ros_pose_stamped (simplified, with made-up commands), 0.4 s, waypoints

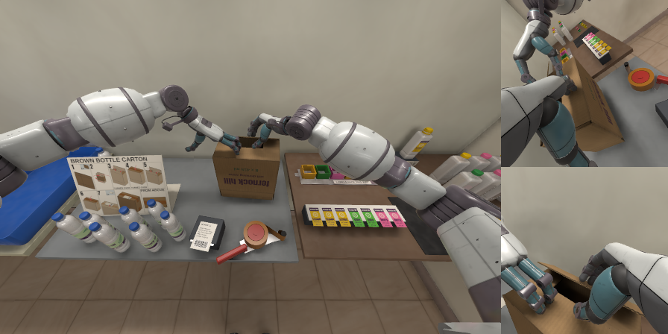R 717 -15 1102, 10 50 -86, 96 17 21, 46, tips 22 26 153, 34 90 154, 10 95 155. L 669 158 1064, 7 8 -99, -2 100 8, 119, tips 21 44 130, 30 -160 130, 6 -161 131. Base. Head 0 46. Camera 130 0 1532, 70 0 -72, 0 -100 0
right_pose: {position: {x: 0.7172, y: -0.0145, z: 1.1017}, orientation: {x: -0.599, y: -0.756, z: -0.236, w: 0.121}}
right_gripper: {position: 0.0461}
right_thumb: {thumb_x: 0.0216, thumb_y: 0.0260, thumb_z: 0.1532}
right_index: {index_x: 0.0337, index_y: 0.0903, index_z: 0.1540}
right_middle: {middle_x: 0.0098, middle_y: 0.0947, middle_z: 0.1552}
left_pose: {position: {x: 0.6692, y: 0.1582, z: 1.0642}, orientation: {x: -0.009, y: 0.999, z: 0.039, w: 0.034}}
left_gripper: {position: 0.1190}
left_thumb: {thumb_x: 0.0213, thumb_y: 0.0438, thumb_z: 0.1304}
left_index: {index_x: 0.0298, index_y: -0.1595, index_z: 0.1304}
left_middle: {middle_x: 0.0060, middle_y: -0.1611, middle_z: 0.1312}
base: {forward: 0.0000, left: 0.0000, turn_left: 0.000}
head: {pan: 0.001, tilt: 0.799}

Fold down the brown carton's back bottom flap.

right_pose: {position: {x: 0.7137, y: -0.0150, z: 1.0749}, orientation: {x: -0.614, y: -0.745, z: -0.189, w: 0.177}}
right_gripper: {position: 0.0370}
right_thumb: {thumb_x: 0.0214, thumb_y: 0.0272, thumb_z: 0.1532}
right_index: {index_x: 0.0336, index_y: 0.0894, index_z: 0.1540}
right_middle: {middle_x: 0.0089, middle_y: 0.0828, middle_z: 0.1532}
left_pose: {position: {x: 0.6702, y: 0.1619, z: 1.0542}, orientation: {x: -0.012, y: 0.997, z: 0.072, w: 0.027}}
left_thumb: {thumb_x: 0.0218, thumb_y: 0.0441, thumb_z: 0.1302}
left_index: {index_x: 0.0306, index_y: -0.1586, index_z: 0.1313}
left_middle: {middle_x: 0.0039, middle_y: -0.1503, middle_z: 0.1380}
base: {forward: -0.0001, left: 0.0002, turn_left: 0.001}
head: {pan: 0.004, tilt: 0.800}
